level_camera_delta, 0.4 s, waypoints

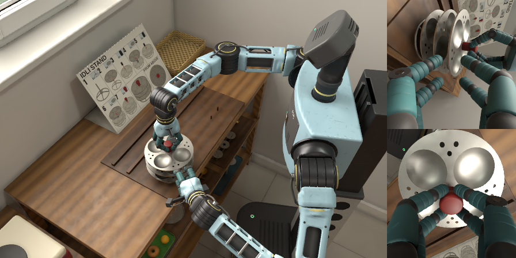R -93 971 781, 0 100 0, -94 0 -35, 6, tips 19 -11 130, 19 11 130, -19 13 130, -19 -13 130. L -40 976 648, -34 41 85, -16 -91 38, 24, tips 18 20 131, 19 -20 131, -19 -20 131, -19 20 131. Base. Camera 1127, 0 75 66, 100 0 0

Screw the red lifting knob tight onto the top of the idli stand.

R501502500500618500494t499511496i500482492m500481491r500520491 L500500500500500500501t500500500i500500500m500500501r500501500 B500500500
